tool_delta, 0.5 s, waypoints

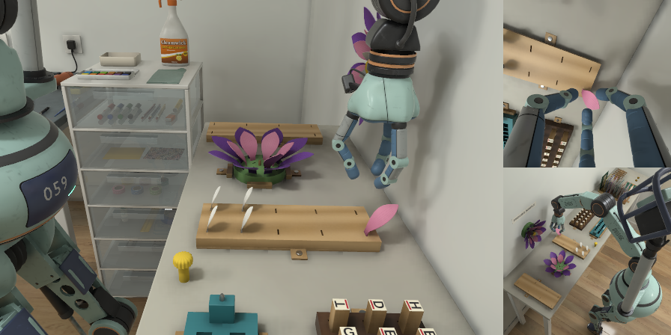R 188 253 509, 0 100 0, 98 0 -18, 32, tips 0 -24 146, 21 12 147, -21 12 147. Base. Camera 365, 1 44 90, 100 -3 0

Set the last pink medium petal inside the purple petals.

R474533519499500480499t500500500i500500500m500500500
